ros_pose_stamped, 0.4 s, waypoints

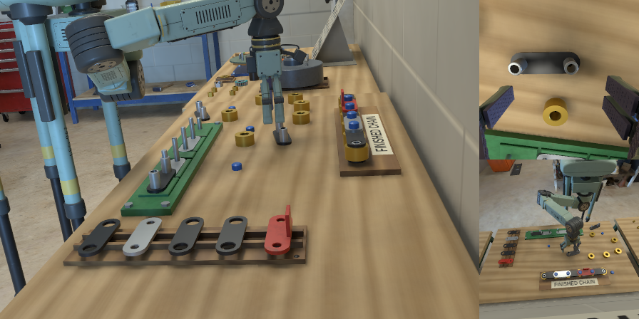R 645 -116 67, 0 -1 -100, 28 -96 1, 108. Base. Camera 888 -1264 380, -26 91 -33, 97 24 -9
pose: {position: {x: 0.6452, y: -0.1161, z: 0.0671}, orientation: {x: 0.990, y: 0.140, z: -0.001, w: 0.004}}
gripper: {position: 0.1078}
base: {forward: 0.0000, left: 0.0000, turn_left: 0.000}

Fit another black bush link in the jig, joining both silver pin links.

pose: {position: {x: 0.6608, y: -0.0875, z: 0.0631}, orientation: {x: 0.989, y: 0.145, z: -0.001, w: 0.001}}
base: {forward: -0.0003, left: -0.0011, turn_left: 0.001}
